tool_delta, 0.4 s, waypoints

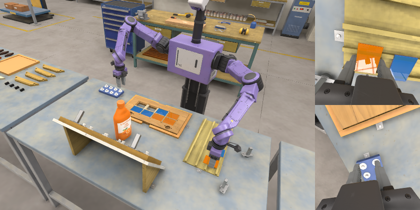R -229 757 1209, 0 100 0, -58 0 -81, 35. L 319 837 629, 0 100 0, 47 0 88, 52. Base. Camera 865, 2 61 79, 100 -4 0

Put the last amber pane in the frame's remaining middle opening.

R500500500 L521510466500500500493 B500500500
